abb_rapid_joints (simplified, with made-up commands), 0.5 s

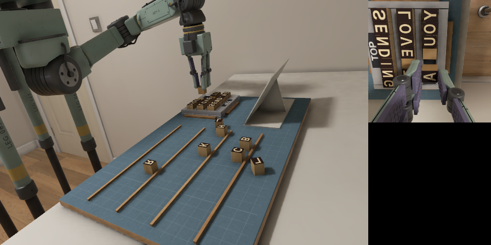R joints -92 102 75 116 -107 -98 74, 580 225 95, 0 0 -100, -98 18 0, 21. Torso joints 583. Base. Camera 844 -506 295, -40 83 -39, 92 36 -16
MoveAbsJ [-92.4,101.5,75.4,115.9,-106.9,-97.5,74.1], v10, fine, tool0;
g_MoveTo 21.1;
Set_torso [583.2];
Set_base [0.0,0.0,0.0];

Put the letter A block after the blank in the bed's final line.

MoveAbsJ [-92.4,100.4,76.6,116.7,-105.4,-96.9,73.9], v30, fine, tool0;
g_MoveTo 13.2;
